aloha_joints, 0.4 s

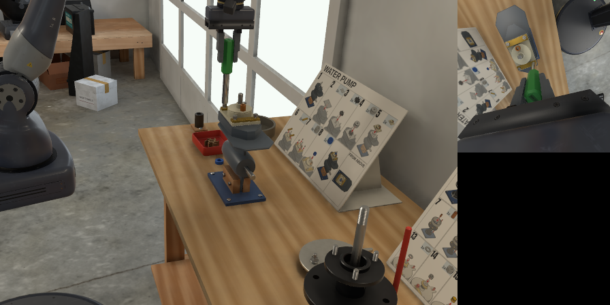R joints 14 33 59 0 89 91, 550 -125 353, -1 0 -100, -97 26 1, 25. Torso joints 501. Base. Camera -101 -1210 700, 47 77 -43, 86 -51 4
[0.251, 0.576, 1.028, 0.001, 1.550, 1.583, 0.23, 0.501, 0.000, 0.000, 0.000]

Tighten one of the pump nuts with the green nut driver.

[0.249, 0.578, 1.024, 0.001, 1.547, 0.633, 0.00, 0.501, 0.000, 0.000, 0.000]
